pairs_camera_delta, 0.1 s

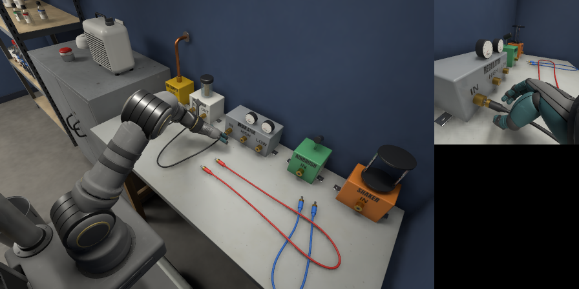R 16 -31 917, 40 24 88, 75 47 -47, 32, tips 12 18 104, 18 60 106, 4 65 106. Base. Camera 651, 3 -72 -69

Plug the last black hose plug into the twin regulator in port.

position x=+0 y=+0 z=+0 grip=-8 thumb thumb_x=+1 thumb_y=+8 thumb_z=+1 index index_x=+1 index_y=-5 index_z=+1 middle middle_x=+0 middle_y=-5 middle_z=+1 | base forward=+0 left=+0 turn_left=+0.0
